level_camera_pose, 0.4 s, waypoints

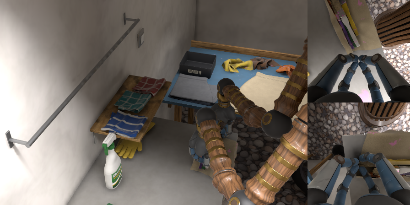R 324 1276 1478, 0 100 0, -90 0 -43, 14, tips 0 -13 175, 21 -7 178, -7 21 177, -13 0 173. L 207 1187 1201, 7 98 20, 100 -7 1, 8, tips 0 14 179, 14 0 179, 0 -14 179, -14 0 179. Base. Camera 2206, -1 59 81, 100 1 0
R581819620500600500410500457014t500500500i500500500m500500500r500500500 L552797550507598520600493501008t500500500i500500500m500500500r500500500 B500500500

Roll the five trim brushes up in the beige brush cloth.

R581818620497600491410494457000i490507495m507490496r501500500 Lt500500501
